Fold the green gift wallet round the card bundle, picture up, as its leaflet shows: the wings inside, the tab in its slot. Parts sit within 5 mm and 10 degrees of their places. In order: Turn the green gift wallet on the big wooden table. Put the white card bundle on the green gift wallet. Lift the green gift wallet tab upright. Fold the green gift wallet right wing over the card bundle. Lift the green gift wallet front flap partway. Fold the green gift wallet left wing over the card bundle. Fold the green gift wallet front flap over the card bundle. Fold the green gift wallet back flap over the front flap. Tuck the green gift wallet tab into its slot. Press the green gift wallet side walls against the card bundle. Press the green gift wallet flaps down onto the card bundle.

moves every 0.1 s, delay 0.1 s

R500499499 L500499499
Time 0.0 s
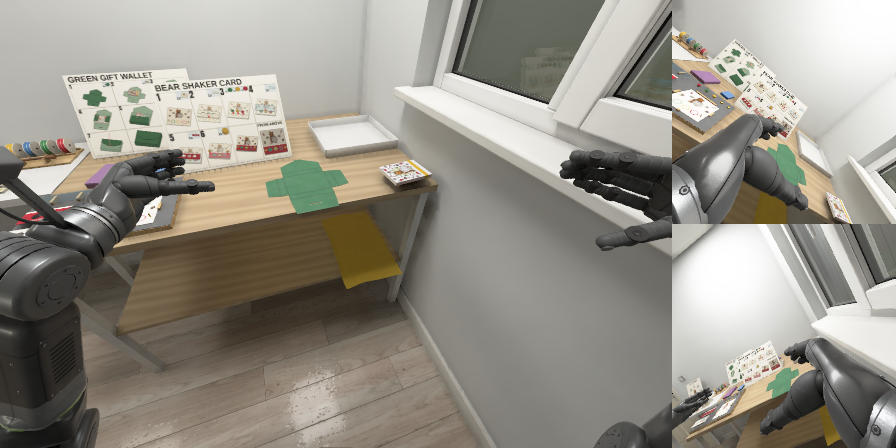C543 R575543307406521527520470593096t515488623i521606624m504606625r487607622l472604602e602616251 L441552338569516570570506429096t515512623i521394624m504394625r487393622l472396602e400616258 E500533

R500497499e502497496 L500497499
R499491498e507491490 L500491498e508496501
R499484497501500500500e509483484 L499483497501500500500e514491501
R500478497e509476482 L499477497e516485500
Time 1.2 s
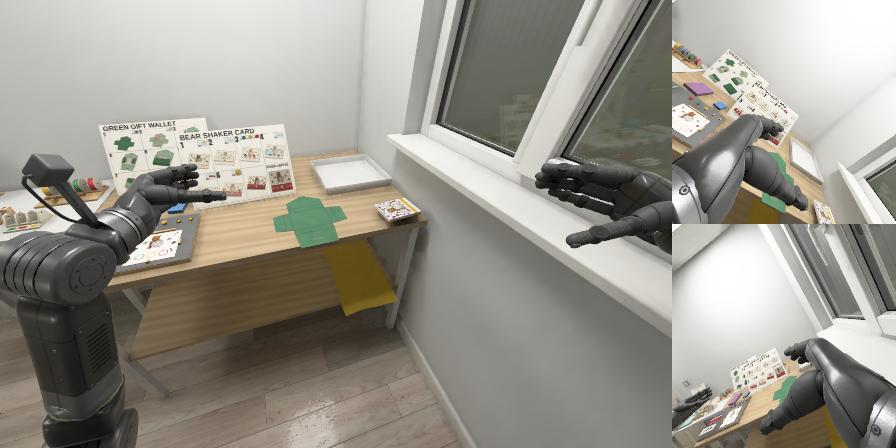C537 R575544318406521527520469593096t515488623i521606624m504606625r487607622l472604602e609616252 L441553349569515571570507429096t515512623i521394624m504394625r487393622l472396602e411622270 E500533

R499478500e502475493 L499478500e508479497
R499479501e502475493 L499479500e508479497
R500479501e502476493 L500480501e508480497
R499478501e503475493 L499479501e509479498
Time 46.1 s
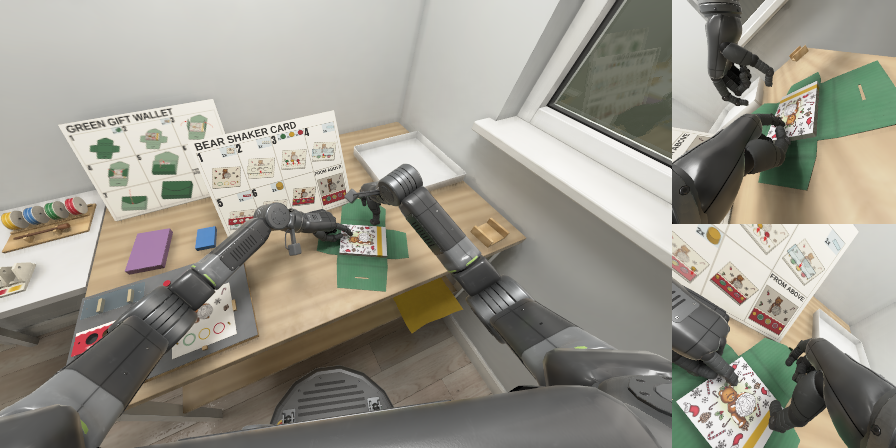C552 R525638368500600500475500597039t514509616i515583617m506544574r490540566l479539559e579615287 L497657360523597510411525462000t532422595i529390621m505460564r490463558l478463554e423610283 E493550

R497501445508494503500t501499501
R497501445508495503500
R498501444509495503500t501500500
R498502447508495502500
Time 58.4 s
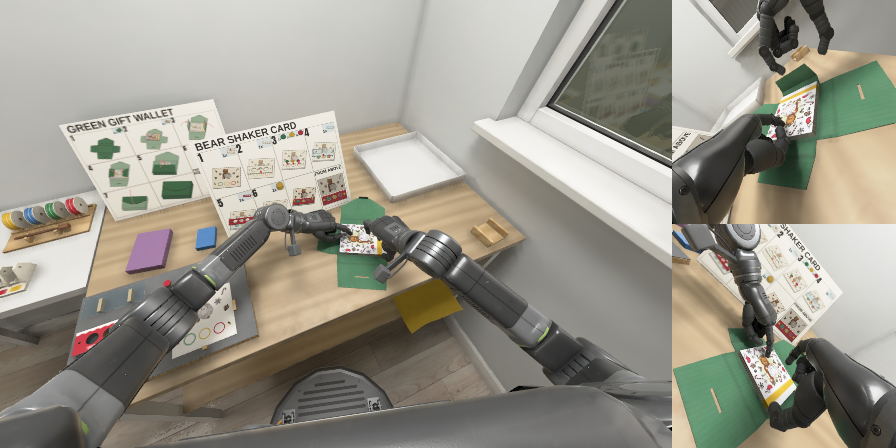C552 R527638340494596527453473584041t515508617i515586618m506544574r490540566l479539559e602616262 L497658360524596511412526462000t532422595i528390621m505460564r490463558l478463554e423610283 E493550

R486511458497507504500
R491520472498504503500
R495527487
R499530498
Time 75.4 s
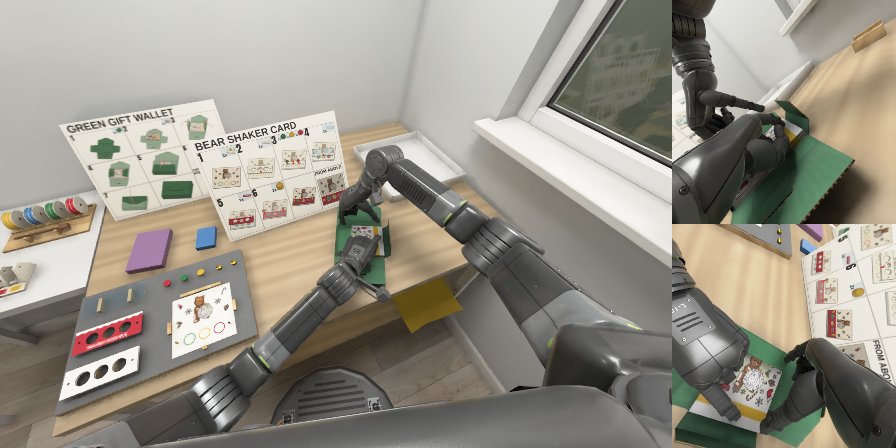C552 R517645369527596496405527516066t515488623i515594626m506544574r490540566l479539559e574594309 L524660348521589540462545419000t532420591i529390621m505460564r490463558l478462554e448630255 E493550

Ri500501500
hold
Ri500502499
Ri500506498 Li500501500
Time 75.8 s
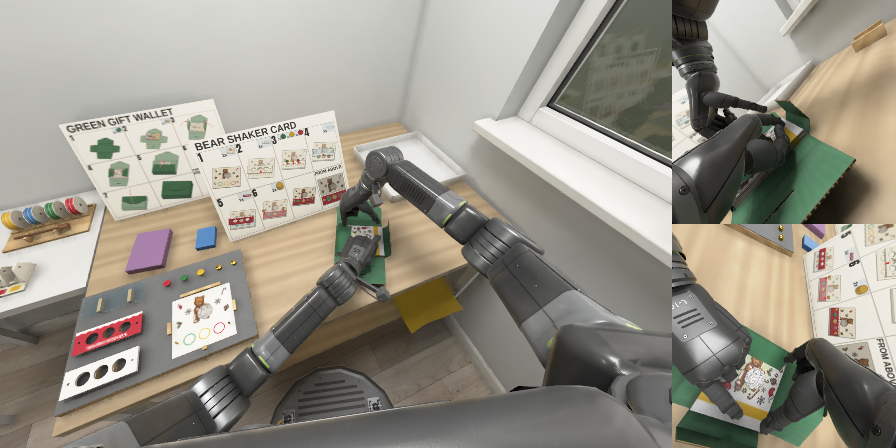C552 R518646368528596496405528516065t515488623i515593627m506544574r490540566l479539559e574594308 L524660347521589540462545419000t533420591i529390622m505460564r490463558l478463554e448630255 E493550

Ri500509497 Li500500501
Ri500511497
Ri500513496 Li500502500
Ri500515495 Li499507502
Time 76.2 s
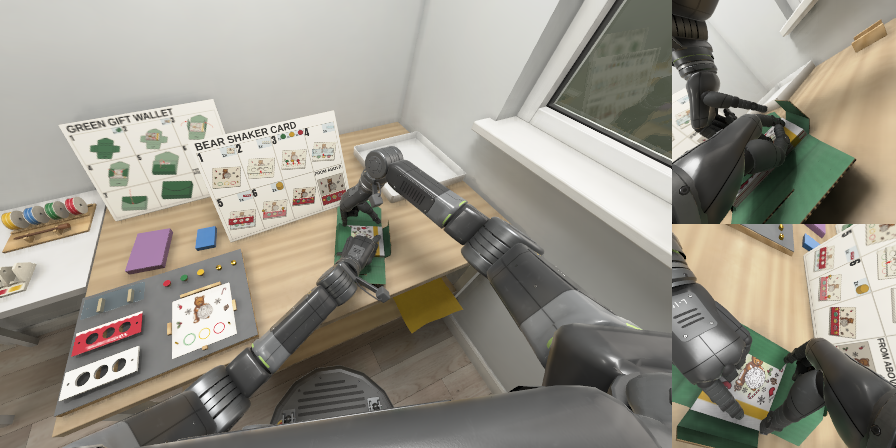C552 R518646369528596496406529516066t515488623i516594627m506544574r490540566l479539559e574594309 L524660347521589540462545419000t533420591i529389622m505460564r490463558l478463554e447630255 E493550

Ri499516494 Li500502499
Ri499515494
Ri499513495 Li500500499
Ri499509496
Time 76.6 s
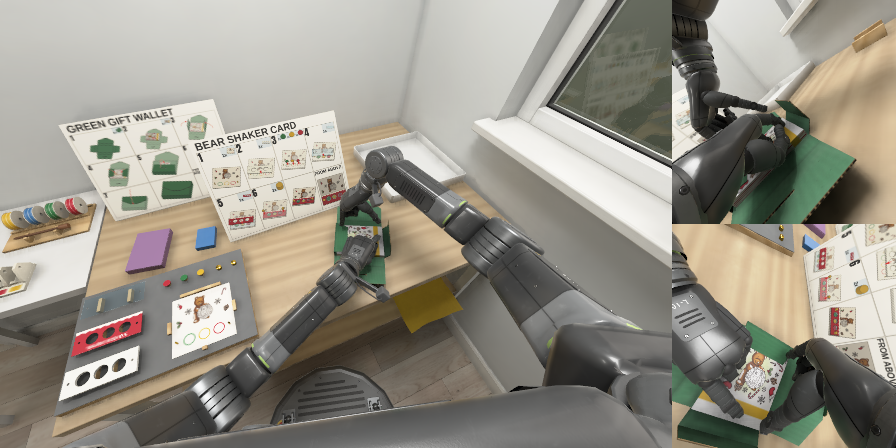C552 R518646368528596496405529516071t515488623i516605624m506544574r490540566l479539559e574594309 L524660348521589540462545419000t533421591i529390621m505460564r490463558l478463554e447630255 E493550

Li500502501
Ri499502499
Ri499500500 Lt501512512
Ri499499500 Li500501501
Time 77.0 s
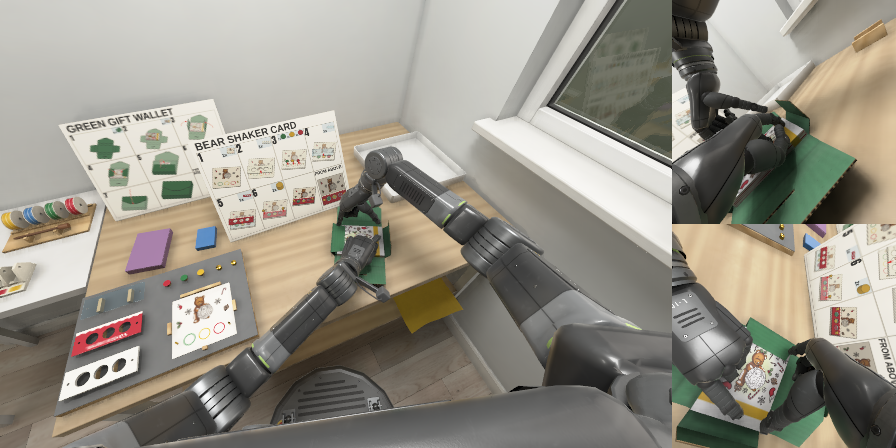C552 R518646368529596496406529516075t515488623i515612621m506544574r490540566l479539559e574594308 L524660347521589540462545419000t533421591i529390621m505460564r490463558l478463554e448630255 E493550

Ri500497501
R500499500i500496502
R501497500i500496502
R503495499i500495502 L498509498
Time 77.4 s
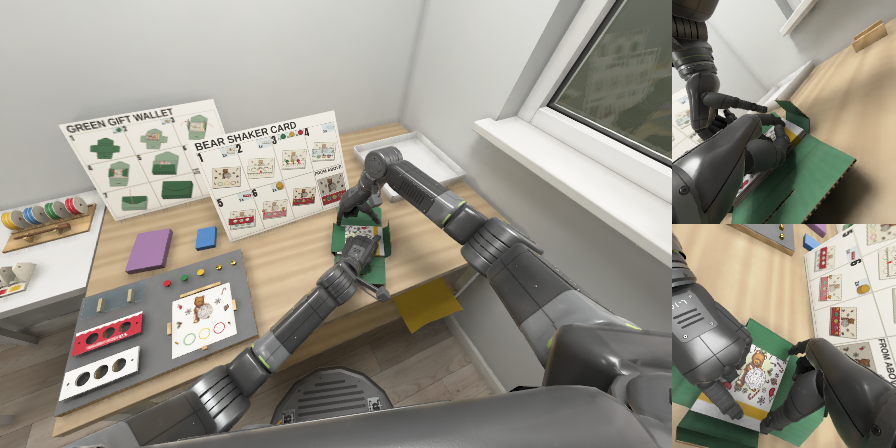C552 R518646368529596496406529516074t515488623i515610622m506544574r490540566l479539559e574594309 L524660347521589540462545419000t533421592i529390622m505460564r490463558l478463554e448630255 E493550

R505496499i500495502 L498500498t500512511e494498506
R505498499 L498492496499501503500t500512511i500501500e487496511
Ri501498501 L498487489500504502500t500511510e483497508
L498486480500507501500t500506506i500499499e479499502
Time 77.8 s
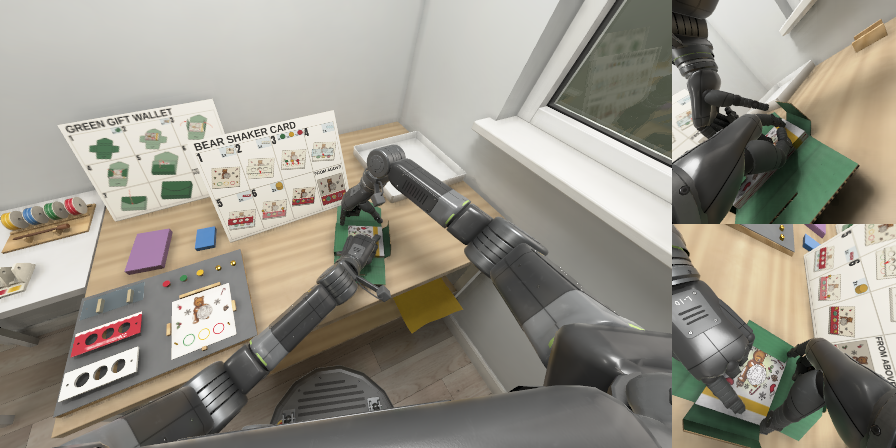C552 R519645368529596495406529516071t515488623i515606624m506544574r490540566l479539559e575594308 L524658346519590539461544419000t533427598i529391622m505460564r490463558l478463554e445630256 E493550

L498488469500512500500t500496497
R499498499 L502493465500514500500t500492494
L511495469500513500500t500492493
L519495481500509500500t500494494
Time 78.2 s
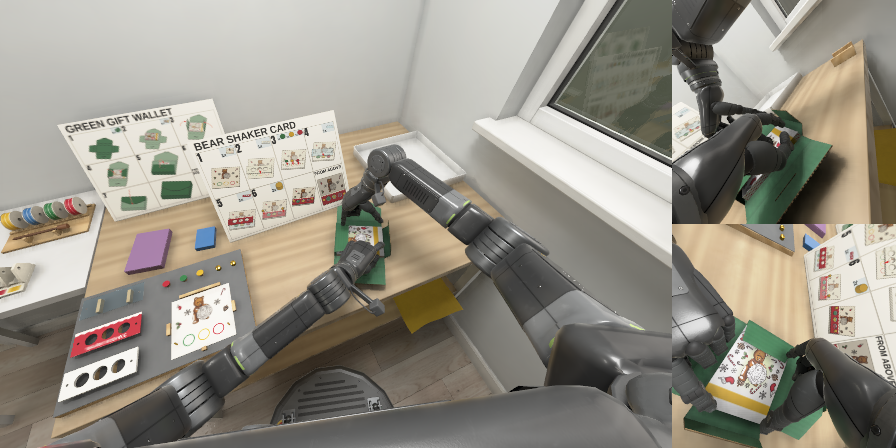C552 R520645368529596495406529516071t515488623i515605624m506544574r490540566l479539559e575594308 L524654336524590536449543425000t533429600i529391621m505460564r490463558l478463554e435629256 E493550

Ri500500499 L522494499t500496496
L519495513
Ri500501499 L510496521
Ri500504498 L499497519
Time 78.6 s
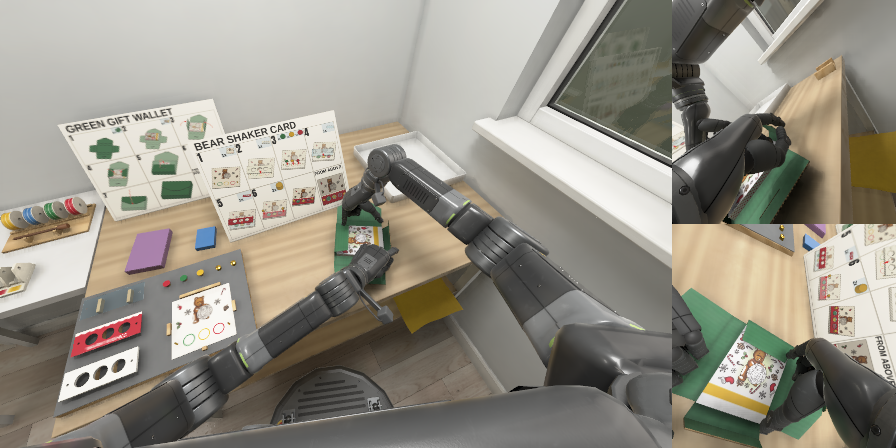C552 R520645368529596495406529516070t515488623i516602625m506544574r490540566l479539559e575594308 L532653334527590534444543430000t533422595i529390621m505460564r490463558l478463554e438628259 E493550

L487497511
L478499504
Ri499506498 L475503501
Ri499507498 L477507500
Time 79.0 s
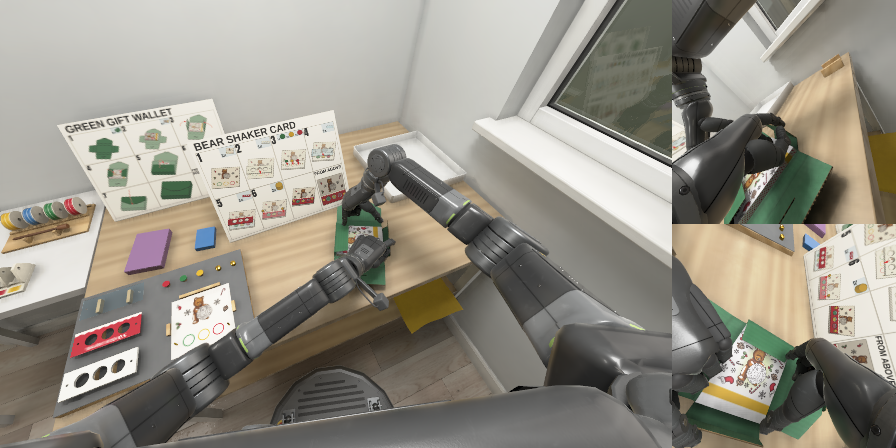C552 R520645368529596495406529516069t515488623i516601625m506544574r490540566l479539559e575594307 L528652339526590534444543430000t533422594i529390621m505460564r490463558l478463554e436626263 E493550

Ri500507498 L482511500
L488511500i500501501
L494507500
hold
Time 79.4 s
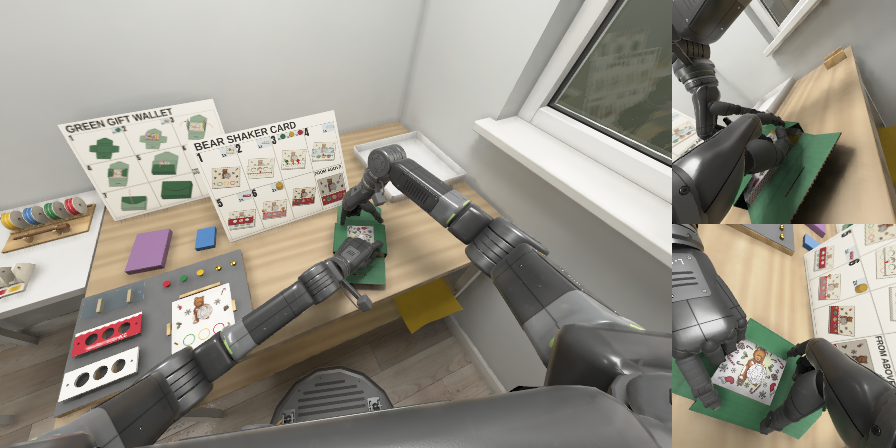C552 R520645368529596495406529516073t515488623i515608623m506544574r490540566l479539559e575594308 L521656340527590534444543430000t533422594i529390621m505460564r490463558l478463554e430626261 E493550

hold
Ri500499500
hold
R499499498i500498501 L499500498i499501500
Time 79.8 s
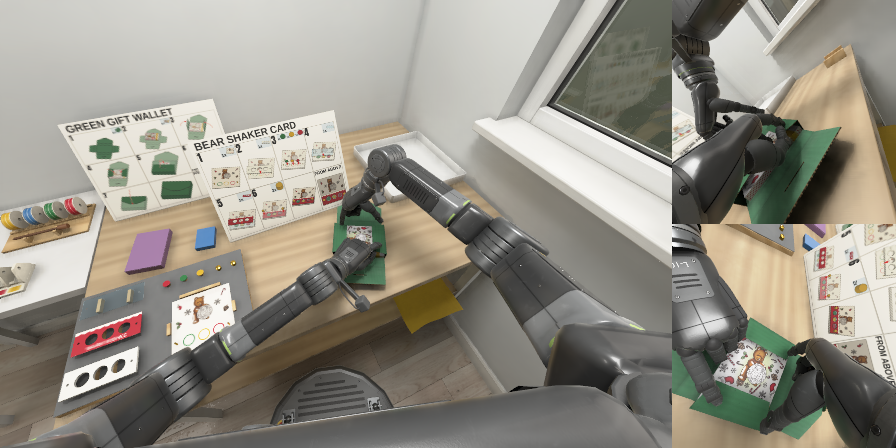C552 R520645368529596495406529516073t515488623i515608622m506544574r490540566l479539559e575594308 L521656340527590534444543430000t533422594i529390621m505460564r490463558l478463554e430626261 E493550

R499498497 L499499497
Ri500498501
hold
hold
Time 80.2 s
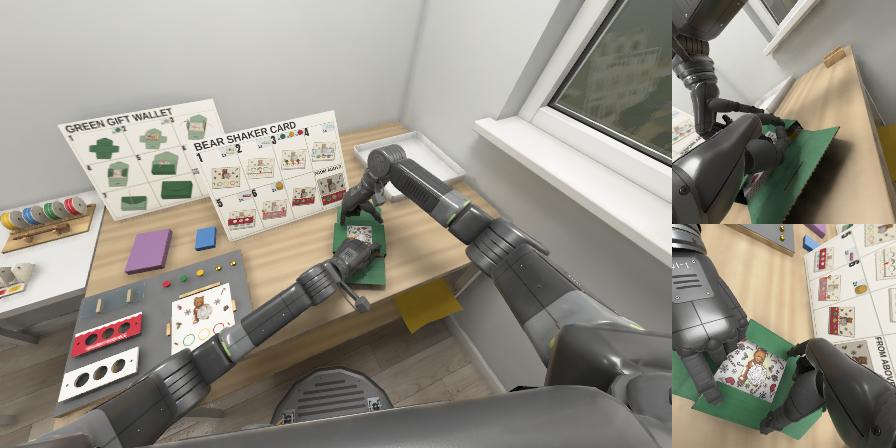C552 R520645367529596495406529516072t515488623i515607623m506544574r490540566l479539559e575594307 L521656339527590534444543430000t533422594i528390621m505460564r490463558l478463554e430627260 E493550

R499499499i500499500
hold
Ri500499500 Li501501501
Ri500498500
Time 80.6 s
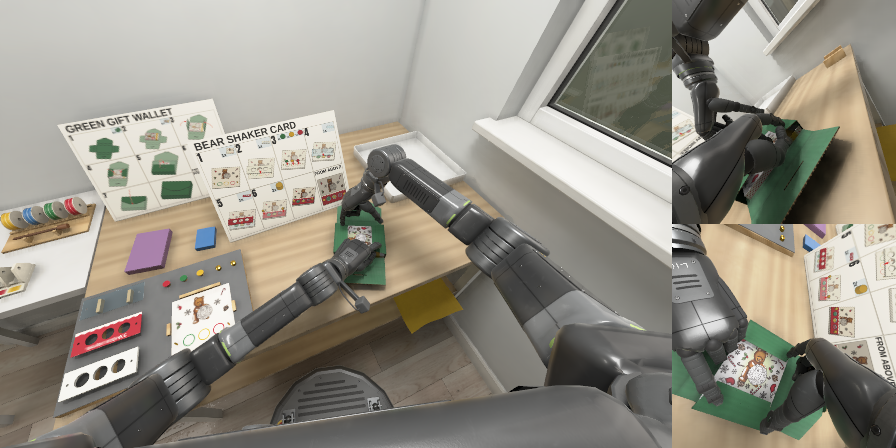C552 R519645367529596495406529516071t515488623i515605624m506544574r490540566l479539559e575594307 L521656339527590534444543430000t533422594i528390621m505460564r490463558l478463554e430627260 E493550

Ri500497501 Li501502501
Ri500496501 Li500502501
Ri500495502 Li500501500
Ri500495501
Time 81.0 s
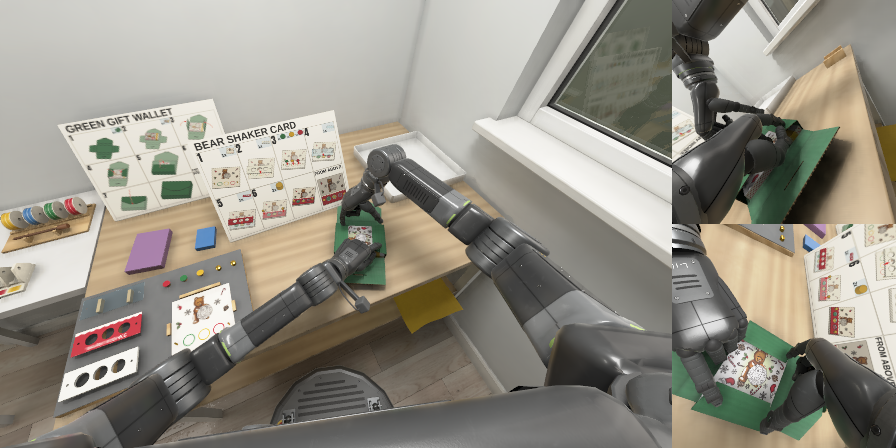C552 R519645367529596495406529516070t515488623i515602624m506544574r490540566l479539559e575594307 L521656339527590534444543430000t533422594i529390621m505460564r490463558l478463554e430627260 E493550

Ri500496501
Ri500497501 Li500502501
Ri500498501
hold
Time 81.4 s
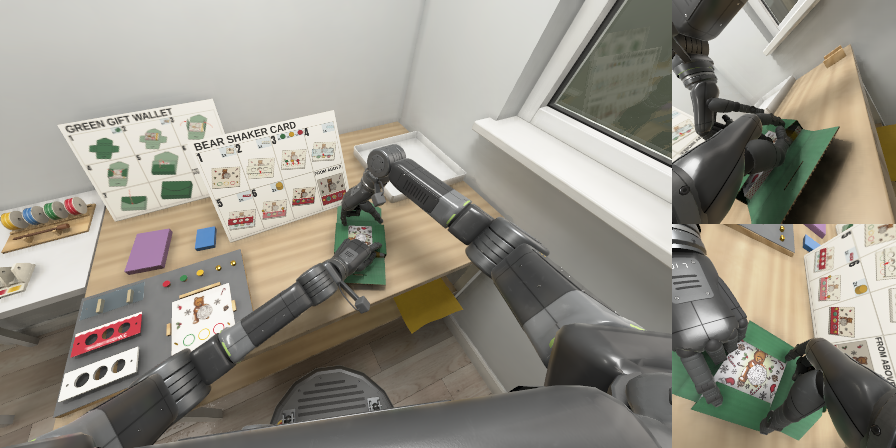C552 R519645367529596495406529516068t515488623i515598626m506544574r490540566l479539559e575594307 L521656339527590534444543430000t533422594i529389621m505460564r490463558l478463554e430627260 E493550

hold
hold
Ri501501500 Li500502500
Ri501501499
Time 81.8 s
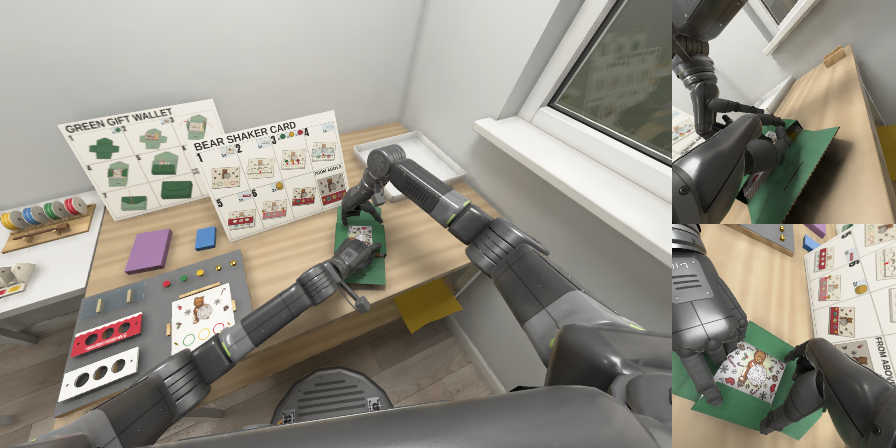C552 R519645367529596495406529516067t515488623i515596626m506544574r490540566l479539559e575594307 L521656339527590534444543430000t533422594i529390622m505460564r490463558l478463554e430627260 E493550

Ri501502499
Ri500502499
Ri499506499
Ri499507498 Li500502501
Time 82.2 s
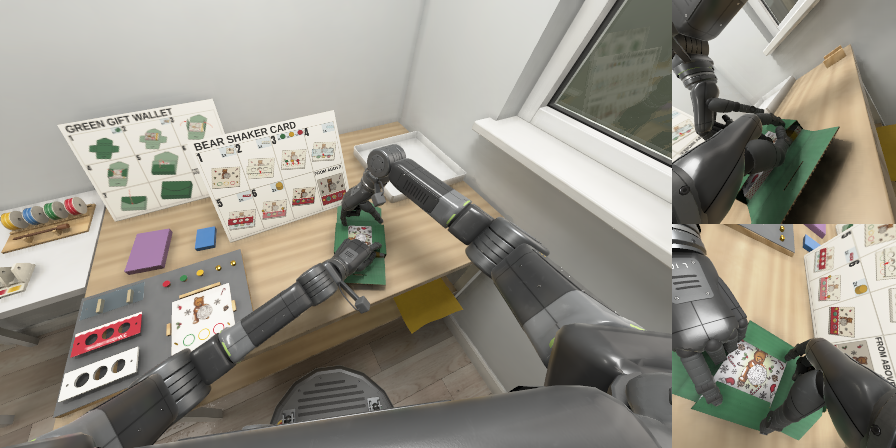C552 R519645367529596495406529516068t515488623i516598625m506544574r490540566l479539559e575594307 L521656339527590534444543430000t533422594i529390621m505460564r490463558l478463554e430627260 E493550

Ri500507498
Ri500504498
Ri500502499
Ri500499500
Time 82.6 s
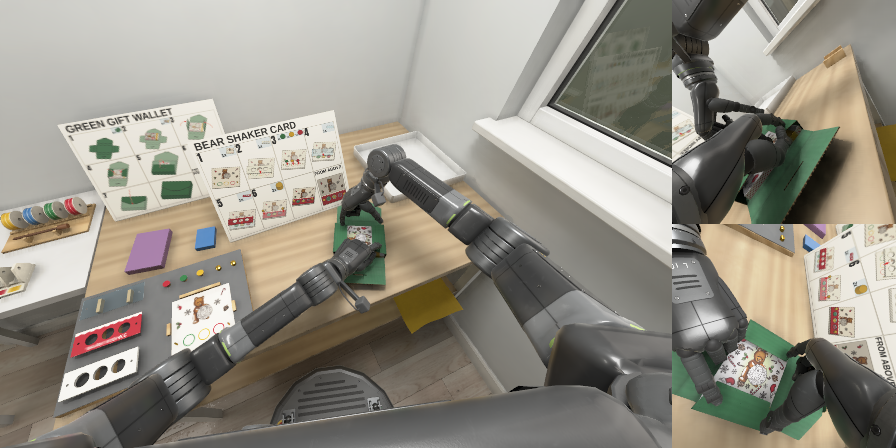C552 R520645367529596495406529516072t515488623i515605623m506544574r490540566l479539559e575594307 L521656339527590534444543430000t533422594i529391621m505460564r490463558l478463554e430627260 E493550

Ri500497501
Ri500496501
Ri500495502 Li500501500
Ri500495502
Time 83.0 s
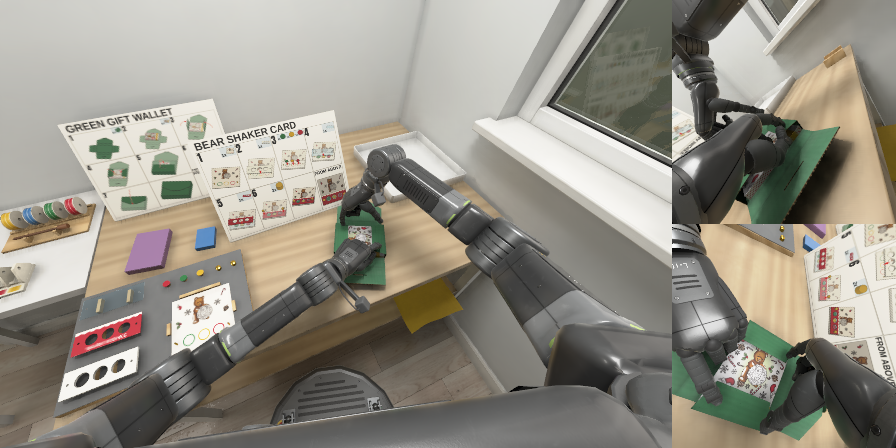C552 R519645367529596495406529516070t515488623i515602624m506544574r490540566l479539559e575594307 L521656339527590534444543430000t533422594i529391621m505460564r490463558l478463554e430627260 E493550

Ri500495502
Ri500495501 Li500501501
hold
Ri500499500
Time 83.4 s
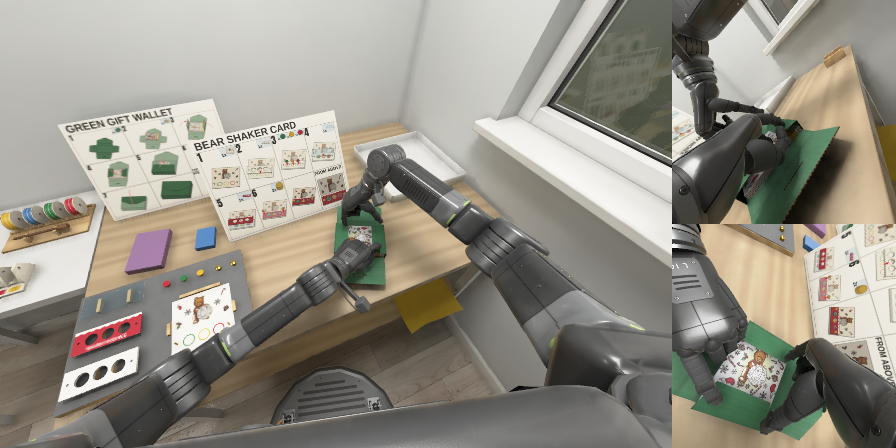C552 R519645367529596495406529516067t515488623i515596626m506544574r490540566l479539559e575594307 L521656339527590534444543430000t533422594i529390621m505460564r490463558l478463554e430627260 E493550

Ri500505499
Ri500508498
Ri500509497
Ri500507497
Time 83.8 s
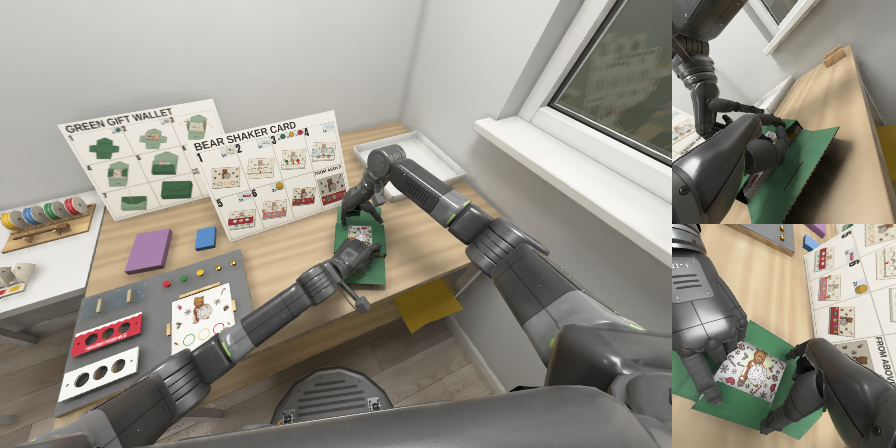C552 R520645367529596495406529516070t515488623i515601625m506544574r490540566l479539559e575594307 L521656339527590534444543430000t533422594i529390622m505460564r490463558l478463554e430627260 E493550

Ri500505498
Ri500504499 Li500501500
Ri500501500
Ri500498501
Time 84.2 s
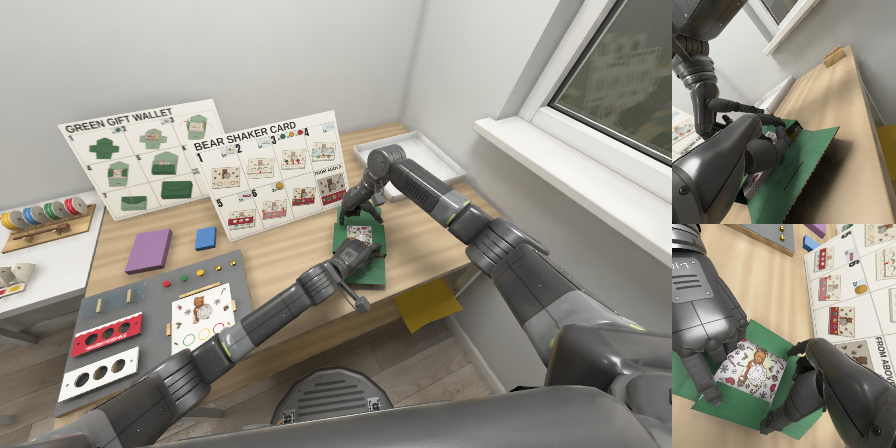C552 R519645367529596495406529516073t515488623i515608623m506544574r490540566l479539559e575594308 L521656339527590534444543430000t533422594i529390622m505460564r490463558l478463554e430627261 E493550

Ri500496501
Ri500495501
Ri500495501
Ri500495502
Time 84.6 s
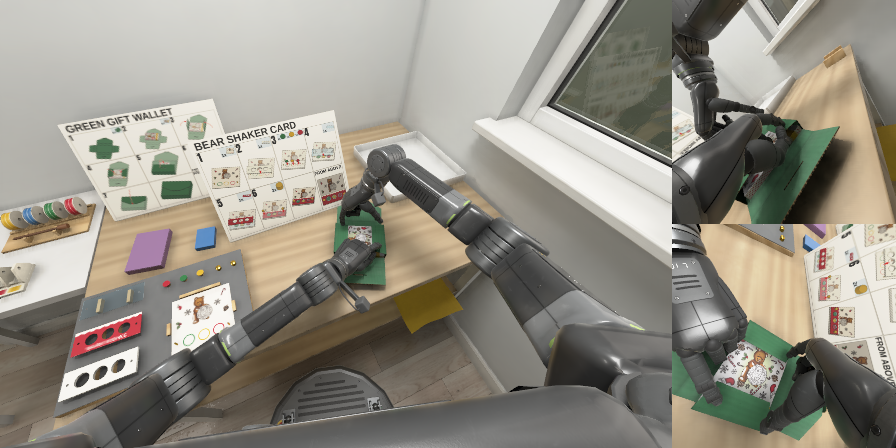C552 R519645367529596495406529516070t515488623i515603624m506544574r490540566l479539559e575594307 L521656339527590534444543430000t533422594i529390621m505460564r490463558l478463554e430627261 E493550

Ri500495502
Ri500495502
Ri500495501
hold
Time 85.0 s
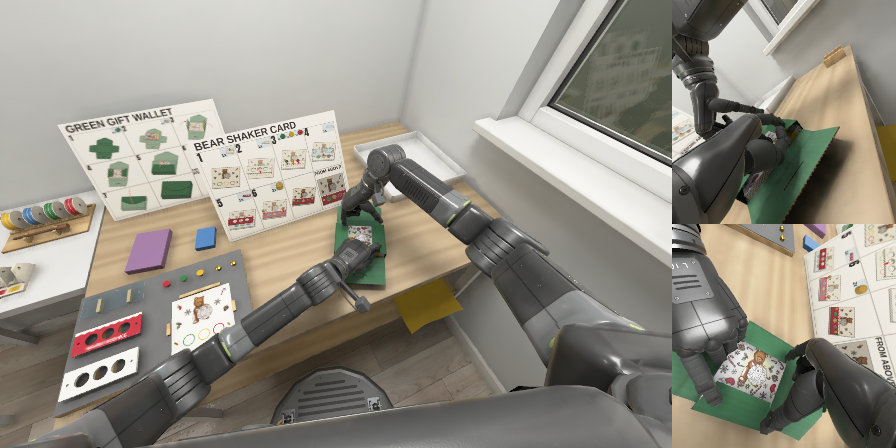C552 R519645367529596495406529516068t515488623i515598626m506544574r490540566l479539559e575594307 L521656339527590534444543430000t533422594i529390621m505460564r490463558l478463554e430627260 E493550

Ri500499500
Ri500506499
Ri500509498
Ri500509497
Ri500507498
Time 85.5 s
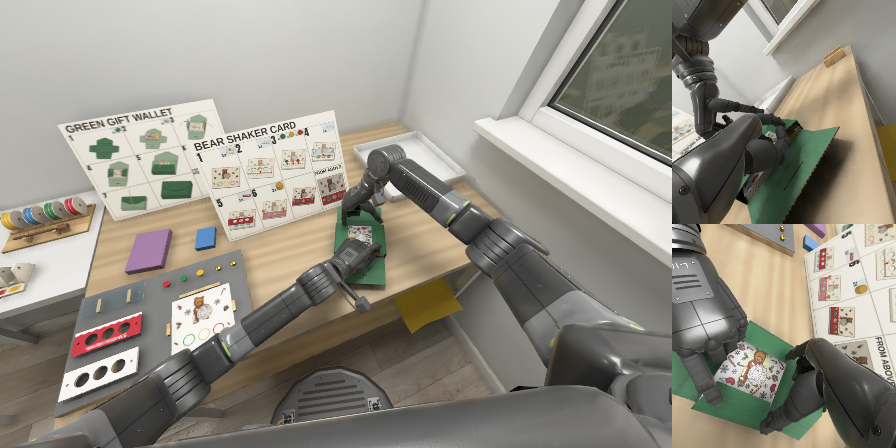C552 R519645367529596495406529516069t515488623i515601625m506544574r490540566l479539559e575594307 L521656339527590534444543430000t533422594i529390621m505460564r490463558l478463554e430627260 E493550

Ri500505498
Ri500505498
hold
hold
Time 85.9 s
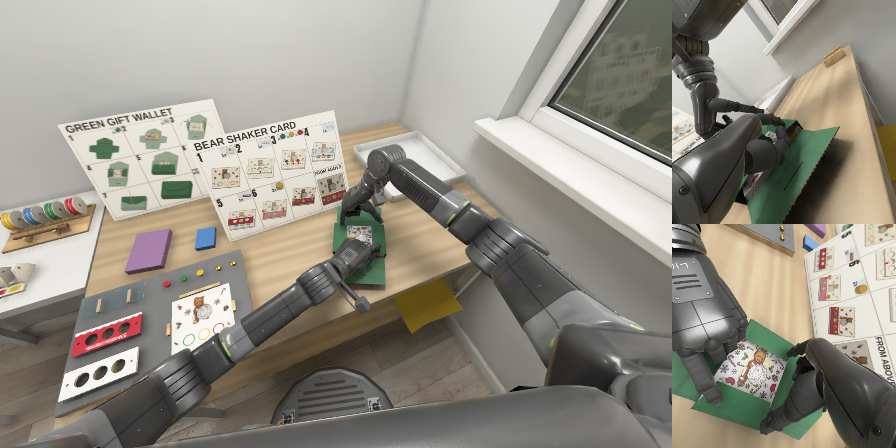C552 R520645367529596495406529516072t515488623i515607623m506544574r490540566l479539559e575594307 L521656339527590534444543430000t533422594i529390621m505460564r490463558l478463554e430627261 E493550

Li500501500
Ri501500500
Ri500499500
hold
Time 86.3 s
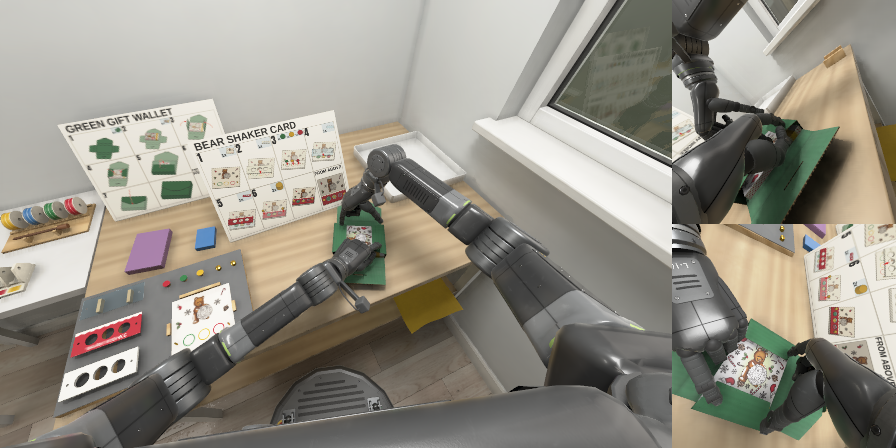C552 R519645367529596495406529516073t515488623i515608623m506544574r490540566l479539559e575594307 L521656339527590534444543430000t533422594i529390621m505460564r490463558l478463554e430627261 E493550

Ri500498500 Li500501501
Ri500497501
Ri500495502 Li500501501
Ri500494502
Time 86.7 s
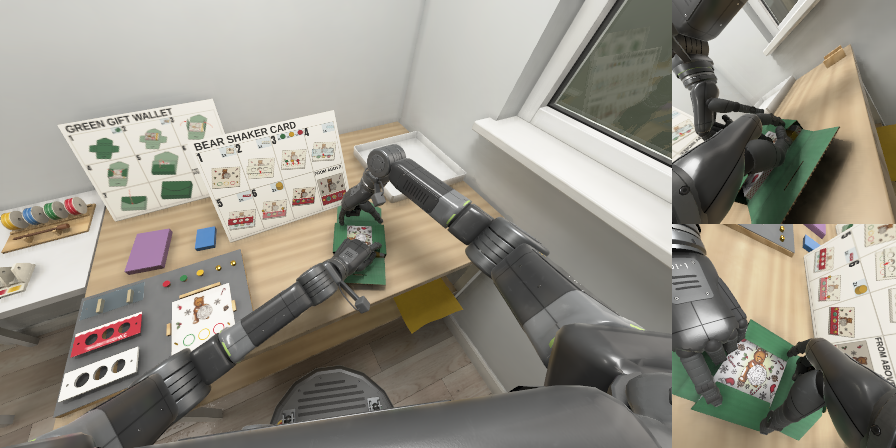C552 R519645367529596495406529516072t515488623i515606623m506544574r490540566l479539559e575594307 L521656339527590534444543430000t533422594i529390621m505460564r490463558l478463554e430627260 E493550

Ri500494502
Ri500495501
Ri500496501
Ri500496501
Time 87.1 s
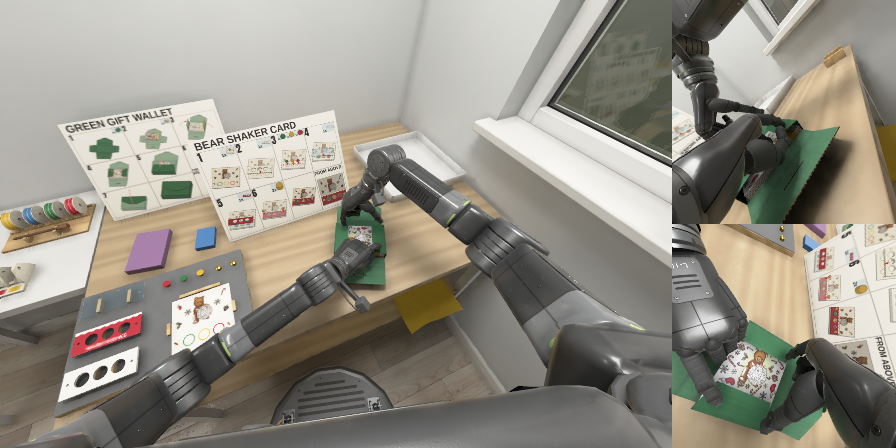C552 R519645367529596495406529516068t515488623i515598625m506544574r490540566l479539559e575594307 L521656339527590534444543430000t533422594i529390622m505460564r490463558l478463554e430627261 E493550

hold
hold
Ri500501500
Ri500507498
Ri500510498
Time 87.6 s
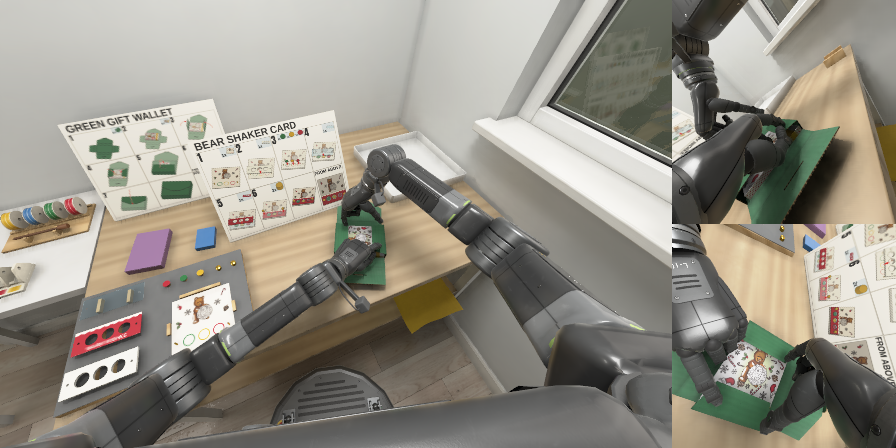C552 R519645367529596495406529516067t515488623i515596626m506544574r490540566l479539559e575594307 L521656339527590534444543430000t533422594i529390622m505460564r490463558l478463554e430627261 E493550

R500500499500500503500i500510497 L499500499i500500499
R501503499501500507500i500507498 L497501499
R503506498502500512500
R503507498503500515500i500502499 L498499499i500501501
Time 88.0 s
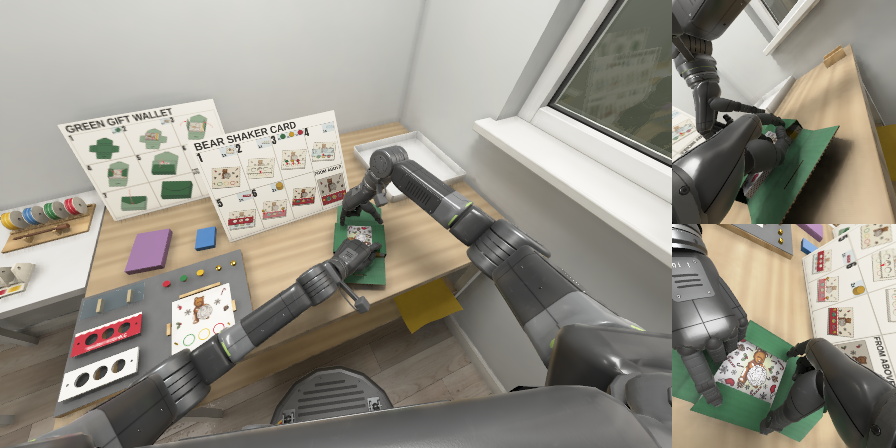C552 R520645367525597496404525516072t515488623i515607623m506544574r490540566l479539559e577595306 L520657339527590534444543430000t533422594i529389621m505460564r490463558l478463554e429627260 E493550

R504507498503500515500 Li500502501
R503506499502500513500i500500499
R502504499501500509500i500502499 Li500502501
hold
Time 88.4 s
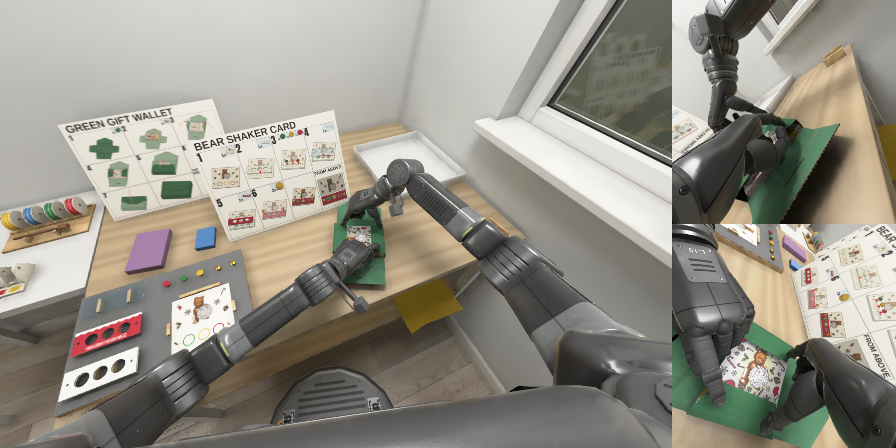C552 R520648367505600499401505516071t515488623i515605624m506544574r490540566l479539559e582600301 L520657339527590534444543430000t533422594i529390621m505460564r490463558l478463554e429627260 E493550

Li500502501
hold
hold
Ri500505498
